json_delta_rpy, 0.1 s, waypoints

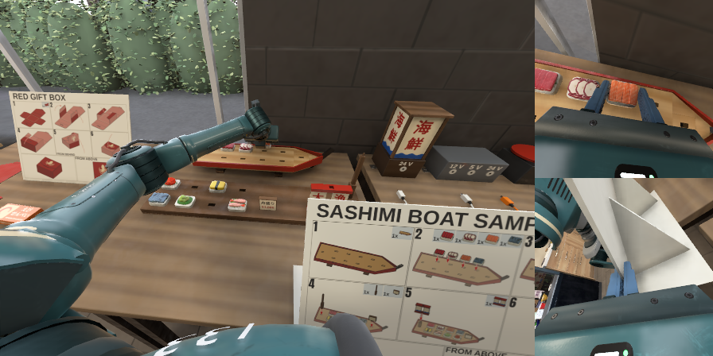R 337 -363 907, -47 77 -44, 83 21 -51, 3. L 724 264 853, 70 18 -69, 25 -97 0, 51. Base. Head 20 40. Camera 110 29 1219, 73 26 -64, 34 -94 0

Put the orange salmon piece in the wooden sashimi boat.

{"right": {"position": {"x": -0.8, "y": -0.1, "z": 1.0}, "rotation": {"roll": -0.1, "pitch": -0.4, "yaw": 0.4}, "grip": 0.00}, "left": {"position": {"x": -0.9, "y": -0.3, "z": -3.0}, "rotation": {"roll": 0.0, "pitch": 0.0, "yaw": 0.1}, "grip": 0.37}, "base": {"forward": -0.3, "left": 0.1, "turn_left": 0.0}, "head": {"pan": -0.8, "tilt": -0.3}}
